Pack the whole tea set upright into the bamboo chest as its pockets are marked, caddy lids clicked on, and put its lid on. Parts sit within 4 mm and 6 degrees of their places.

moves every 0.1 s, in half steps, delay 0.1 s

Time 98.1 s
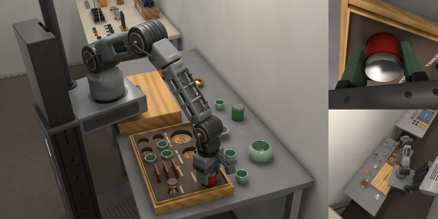C533 R524717481500600500431500428051e480608523

hold
hold
R500500502500500500512
hold
hold
R500500500
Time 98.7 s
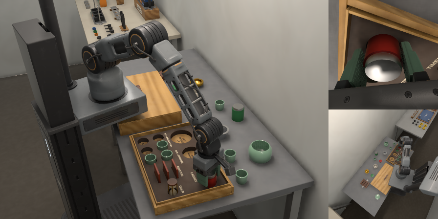C533 R524719482500600500431500428061e481609523

hold
hold
R500476500
R500452500
R503436506
R507438519
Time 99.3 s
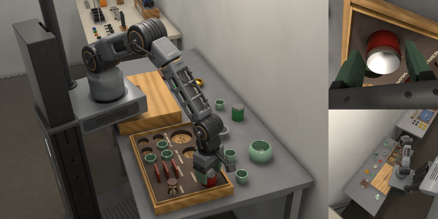C533 R524712482500600500431500428063e479603525

R520454547500494502500
R530472574500488500500
R537488591500484500500
R538494597500480500500
R538498601500478500500
